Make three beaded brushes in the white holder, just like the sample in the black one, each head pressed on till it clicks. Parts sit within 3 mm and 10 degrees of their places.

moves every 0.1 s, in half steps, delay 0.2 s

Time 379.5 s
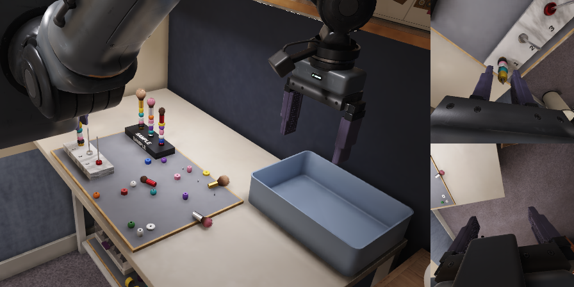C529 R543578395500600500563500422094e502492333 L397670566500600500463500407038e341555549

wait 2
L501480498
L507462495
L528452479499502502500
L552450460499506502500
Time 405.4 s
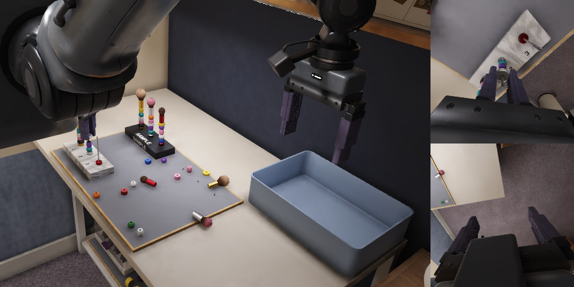C529 R543578395500600500563500422094e502492333 L407674552499600499464499407023e351557553

hold
hold
hold
hold
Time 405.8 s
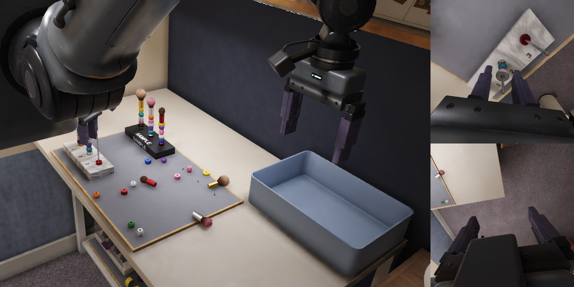C529 R543578395500600500563500422094e502492333 L408675552499600500464499407038e352558553

hold
L503478499
L508456498
L532440492
L560432487
L580436482500500500500
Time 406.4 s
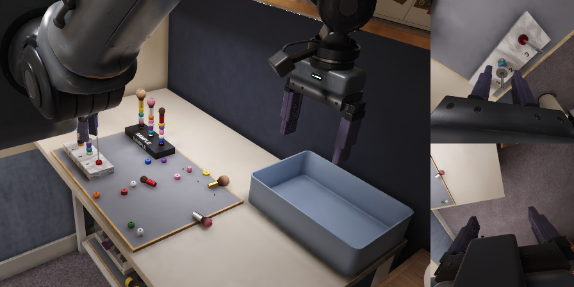C529 R543578395500600500563500422094e502492333 L408670552499600500464499407038e350556553

L588450480
L595474476500500500500
L600496475e601498519
L600518475e610504512
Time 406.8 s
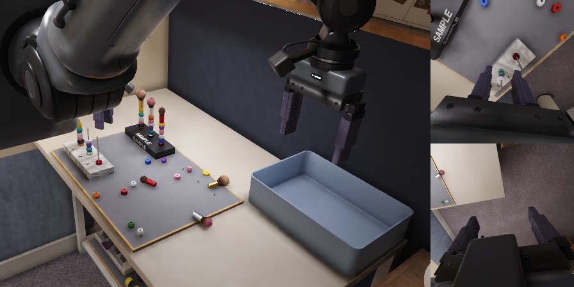C529 R543578395500600500563500422094e502492333 L424657548499600500464500407038e360554556

L597532477
L592542477
L592548477501500498500
L591550479
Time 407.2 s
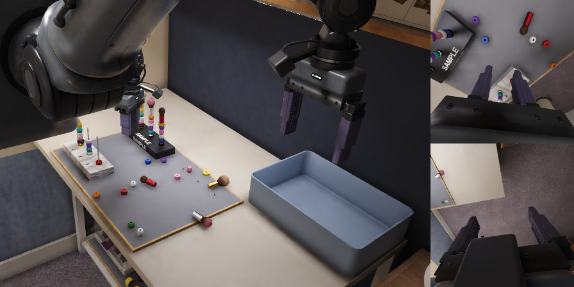C529 R543578395500600500563500422094e502492333 L446660543499600500464500407038e384556559

L589550478
L587552479
L584556480
L566556483
